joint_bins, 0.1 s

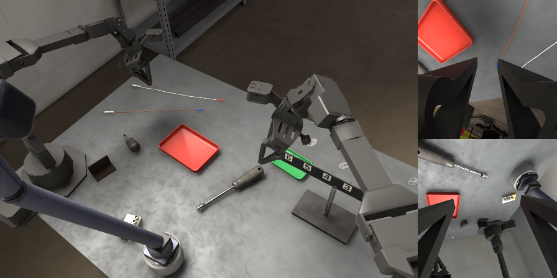R joints 41 -4 93 30 90 -55, 250 -165 984, -31 40 -86, -95 -17 26, 66. L joints 12 4 101 25 72 -45, 419 308 882, -1 -41 -91, 77 59 -27, 20. Camera -234 -366 1673, 51 37 -77, 49 -86 -9

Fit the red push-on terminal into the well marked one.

137 139 119 135 129 113 255 129 136 126 136 121 113 79
